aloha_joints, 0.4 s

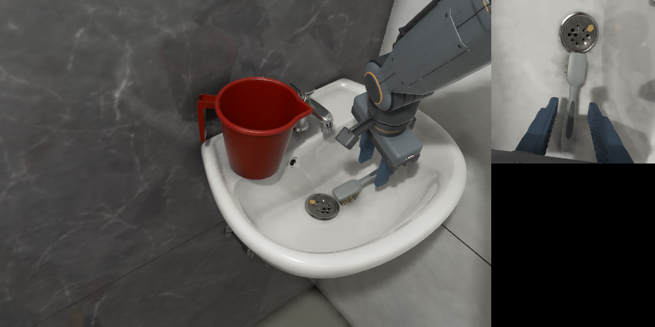R joints 0 33 108 -21 25 86, 674 -43 887, 26 -15 -95, 91 38 19, 44. Torso joints 641. Camera 72 251 1543, 68 -6 -73, -5 -100 4
[0.004, 0.583, 1.883, -0.359, 0.429, 1.502, 0.35, 0.641]

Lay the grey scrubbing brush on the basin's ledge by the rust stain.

[0.013, 0.636, 1.864, -0.387, 0.392, 1.525, 0.35, 0.642]
